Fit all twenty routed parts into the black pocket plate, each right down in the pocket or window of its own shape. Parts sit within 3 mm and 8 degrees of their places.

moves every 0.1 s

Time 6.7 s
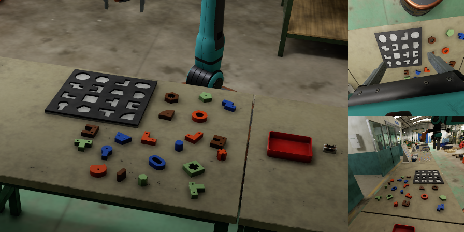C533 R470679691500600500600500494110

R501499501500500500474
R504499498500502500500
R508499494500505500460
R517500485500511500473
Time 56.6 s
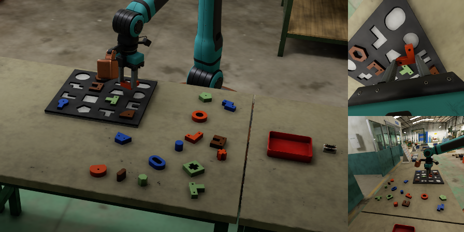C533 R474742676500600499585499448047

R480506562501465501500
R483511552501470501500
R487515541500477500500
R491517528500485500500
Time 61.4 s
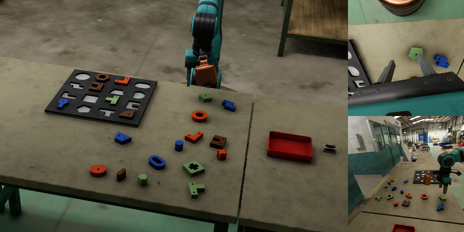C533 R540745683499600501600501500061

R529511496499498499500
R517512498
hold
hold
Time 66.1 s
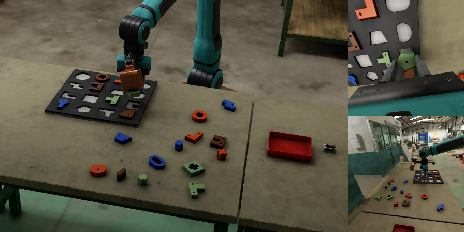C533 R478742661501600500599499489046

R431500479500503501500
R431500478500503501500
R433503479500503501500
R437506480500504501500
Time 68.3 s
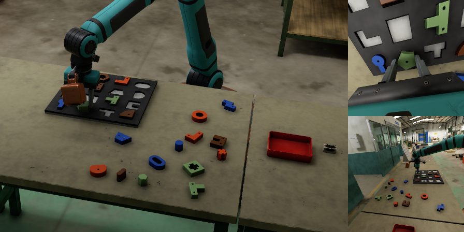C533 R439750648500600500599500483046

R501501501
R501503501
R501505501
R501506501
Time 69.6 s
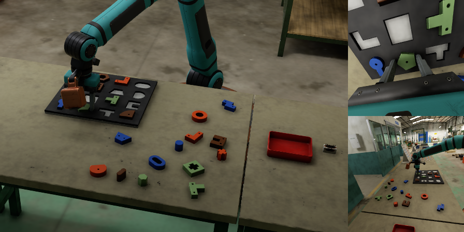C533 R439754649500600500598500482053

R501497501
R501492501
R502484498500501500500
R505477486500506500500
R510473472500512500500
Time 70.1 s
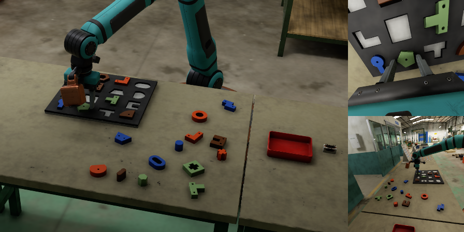C533 R439750648500600500598500480053

R515477454500519500500
R519483442500525500500
R521490433500528500500
R522494430500530500500
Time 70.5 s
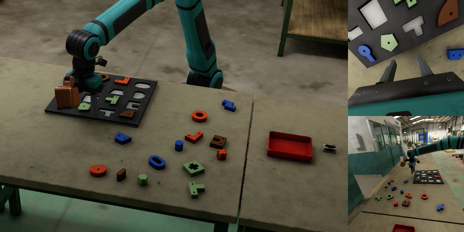C533 R444744631500600500590500457053

R523496429500530500500
R523498429500530500500
R523498428500530500500
R524499428500531500500
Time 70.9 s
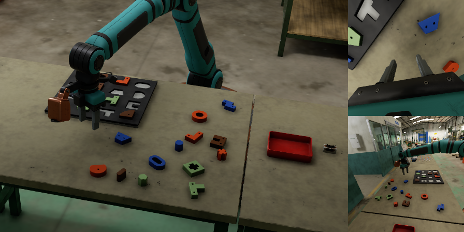C533 R450744608500600501571500430053

R523499428499531500500
R523500429499530501500
R522501432499529501500
R521503437500527500500
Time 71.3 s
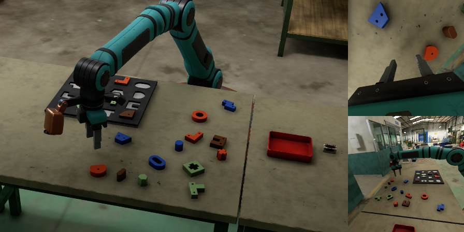C533 R457744585500600500544500410053

R518506446500523500500
R514509457500519500500
R510510472500512500500
R506510485499507500500
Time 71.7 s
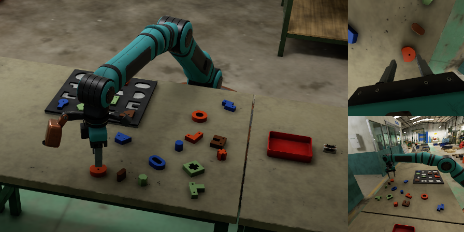C533 R462747569500600501522501402053

R503507494
hold
hold
hold
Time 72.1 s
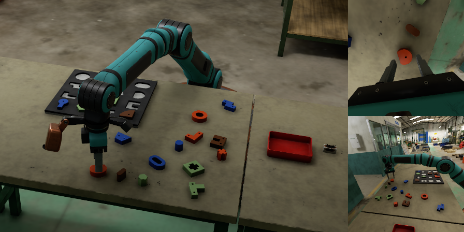C533 R462749567500600500520500402053

hold
hold
R501502501500499500500
R501506502
R501510502500498500500
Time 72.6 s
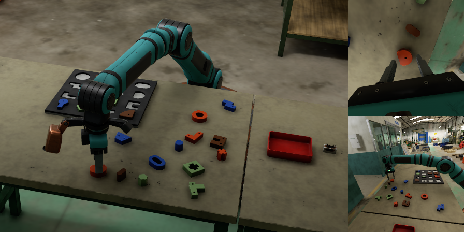C533 R462750567500600500520500402053

R501512502
R501512501
R501510501
R501506501
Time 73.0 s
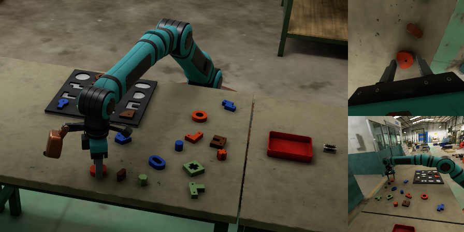C533 R462754567500600500521500402053

R501503501
hold
hold
R501499501500500500460
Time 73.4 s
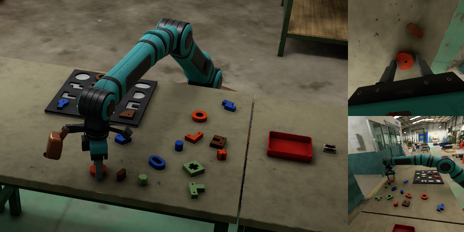C533 R462755567500600500521500402053

R501499501500500500460
R501499501500500500460
R501499501500500500490
R501498501500500500490
R501492501500500500490
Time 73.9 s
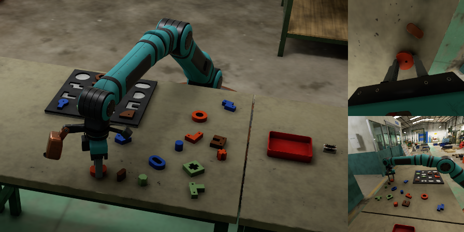C533 R462755567500600500521500402039

R501485503500499500500
R502475511500497500500
R505468522500494500500
R508467539500489500500
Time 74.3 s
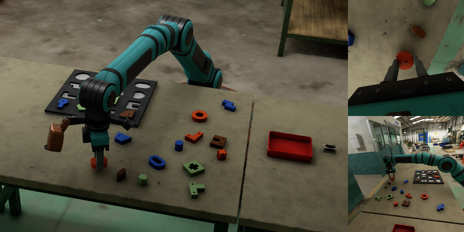C533 R463748571500600500525500403039

R511471554500484500500
R513479564500480501500
R514486569500479501500
R515493571500479500500
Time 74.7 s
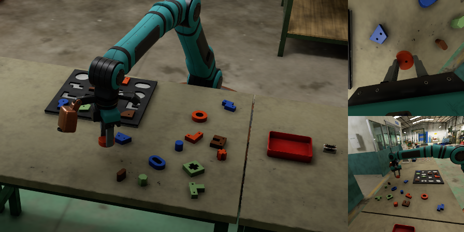C533 R467742591500600500545500411039

R515496572500479500500
R516497573500478500500
R516497573500478500500
R516498573500478500500
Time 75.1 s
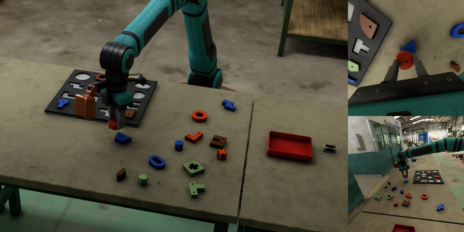C533 R472742613500600500565500424039

R515498573500478500500
R515498573500478500500
R515498573500478500500
R515498572501478500500
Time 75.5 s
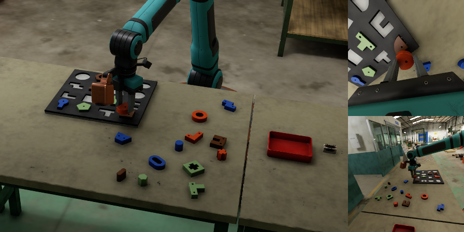C533 R477742636500600499582500443039

R515499572501479500500
R515499572501479500500
R515501572500479500500
R515503569500479500500
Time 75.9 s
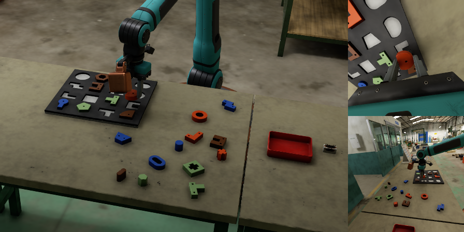C533 R482742659500600500593500464039

R514507563500481500500
R511512552501484500500
R509516540501488500500
R506517525
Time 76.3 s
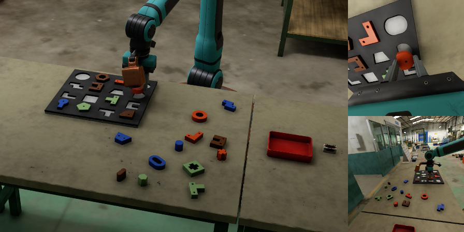C533 R485746675500600500598500480039

R503515513
R501510505500499500500
hold
hold
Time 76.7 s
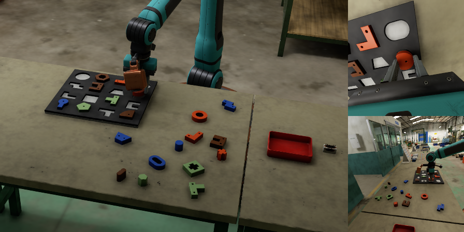C533 R485750677500600500598500482039

hold
R501498501
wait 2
R501500501
R501502501
R501504500
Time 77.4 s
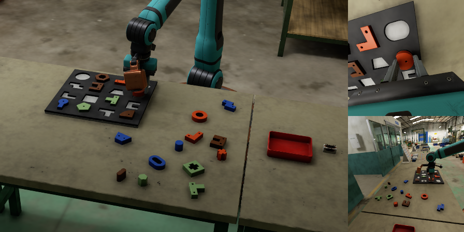C533 R485750677500600500598500482039

R501506500
R500506500
R500506501
R500505501
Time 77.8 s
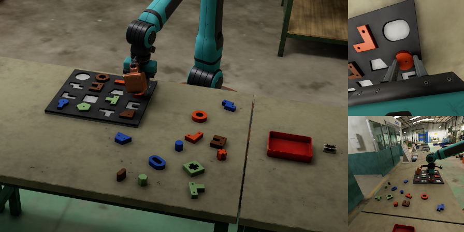C533 R485753677500600500598500482039

hold
hold
R501500501500500500510
R501500501500500500507
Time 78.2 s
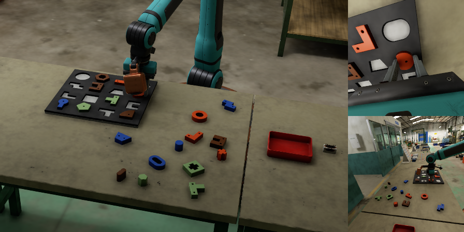C533 R485753677500600500598500482045

hold
R501495501
R501488501
R509481497500501500500
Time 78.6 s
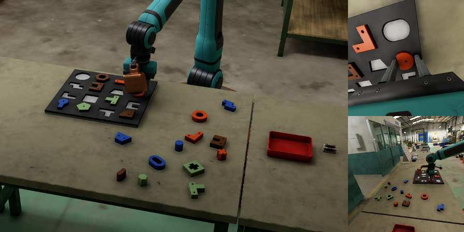C533 R485753677500600500598500482046

R521474491500503500511
R537474483500505500500
R551479476500507500511
R561487471500509500500
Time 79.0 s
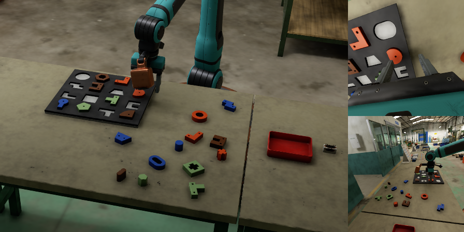C533 R495745672500600500597500478068

R566492468500509500500
R569496467499510500500
R569498467499510500500
R568500468499510499500
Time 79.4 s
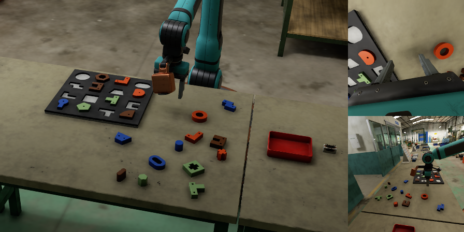C533 R515744661499600500595501467068

R565502469500509499500
R558505473500508499500
R549508477500507499500
R536510484499505499500
